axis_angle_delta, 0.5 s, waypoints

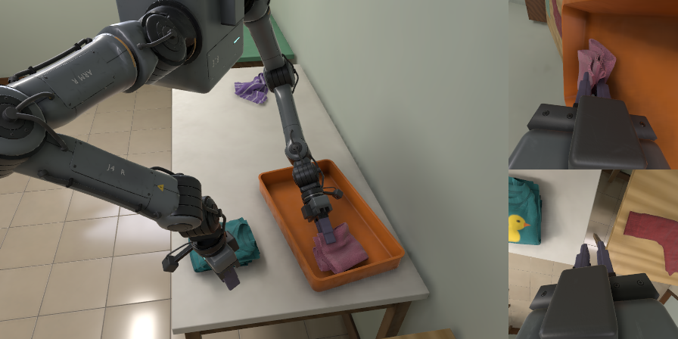R 235 -383 192, 23 12 -97, 81 -58 11, 18. L 410 -63 38, 53 -70 -48, -29 38 -88, 13. Base. Camera 459 -872 933, -25 73 -63, 94 33 0

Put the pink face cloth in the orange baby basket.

right position: 0.0 0.0 0.0
left position: -0.4 0.2 -0.2; rotation: 0.79 0.59 0.19 0.1; gripper: 2.8
base: 0.0 0.0 0.0
